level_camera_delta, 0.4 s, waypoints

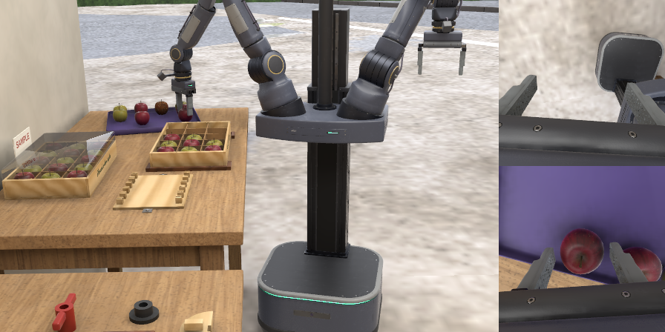R -263 529 2347, 0 100 0, -57 0 82, 68. L 585 327 1922, 0 100 0, -97 0 26, 110. Base. Camera 578, -1 31 95, 100 3 0

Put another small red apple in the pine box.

R501513500500500500500 L500500500 B500500500
